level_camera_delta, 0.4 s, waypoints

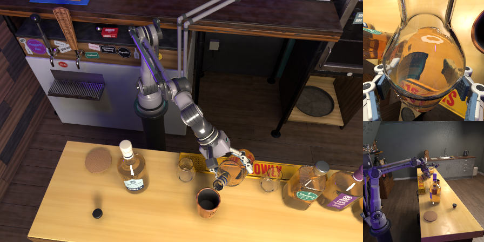R 168 786 377, 57 73 -37, -80 59 -8, 76. Camera 928, 0 81 59, 100 -1 0

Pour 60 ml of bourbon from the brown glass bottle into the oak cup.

R514523527526509482490
